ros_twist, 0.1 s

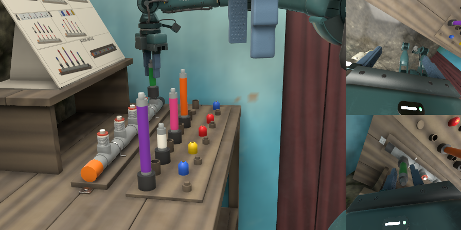R 501 -549 143, 1 0 -100, -57 82 0, 36. L 368 224 321, 0 0 -100, 0 -100 0, 110. Base. Camera 453 629 365, -1 -96 -29, -100 2 -4

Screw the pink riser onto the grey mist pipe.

right_twist: {linear: {x: 0.000, y: 0.000, z: 0.119}, angular: {x: 0.00, y: 0.00, z: 0.00}}
right_gripper: {position: 0.036}
left_twist: {linear: {x: 0.000, y: 0.000, z: 0.000}, angular: {x: 0.00, y: 0.00, z: 0.00}}
left_gripper: {position: 0.110}
cmd_vel: {linear: {x: 0.000, y: 0.000}, angular: {z: 0.00}}
